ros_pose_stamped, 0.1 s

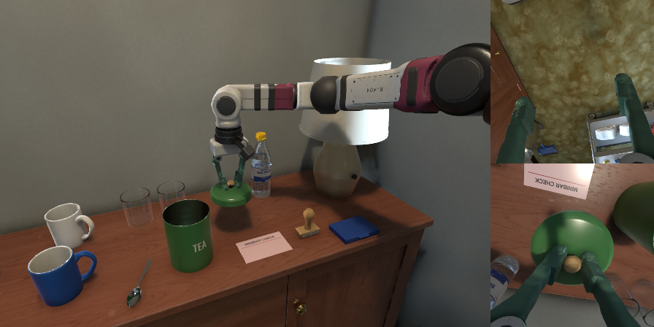R 348 -558 147, 0 -1 -100, 100 -5 0, 16. L 562 212 143, 0 0 -100, 0 100 0, 100. Camera 542 59 506, -32 -84 -43, -93 37 -2
right_pose: {position: {x: 0.3481, y: -0.5581, z: 0.1466}, orientation: {x: 0.724, y: 0.690, z: -0.001, w: 0.003}}
right_gripper: {position: 0.0162}
left_pose: {position: {x: 0.5618, y: 0.2118, z: 0.1434}, orientation: {x: 0.000, y: -1.000, z: 0.000, w: 0.000}}
left_gripper: {position: 0.1000}

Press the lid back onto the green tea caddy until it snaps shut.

right_pose: {position: {x: 0.3658, y: -0.5492, z: 0.1884}, orientation: {x: 0.724, y: 0.690, z: -0.001, w: 0.000}}
right_gripper: {position: 0.0000}
left_pose: {position: {x: 0.5620, y: 0.2119, z: 0.1432}, orientation: {x: 0.000, y: -1.000, z: 0.000, w: 0.000}}
